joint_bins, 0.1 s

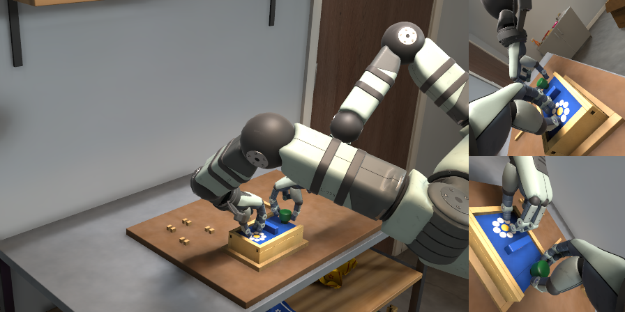R joints 130 3 44 118 46 17 16, 480 -54 86, 0 0 -100, 100 0 0, 28, tips 13 19 105, 20 59 105, 5 59 105, -9 36 47. L joints 113 16 24 80 -28 -45 -85, 508 45 77, -4 -20 -98, 19 96 -21, 14, tips 13 -26 105, 20 -53 105, 6 -52 105, -8 -34 55. Torso joints 734. Base. Camera -125 1116 771, 50 -78 -38, -83 -56 4

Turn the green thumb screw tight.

133 135 111 127 90 120 78 98 128 128 128 128 128 128 128 128 128 128 128 128 128 128 128 128 128 128 128 55 128 128 128 128 128 128 128 128 128 128 128 128 128 128 128 128
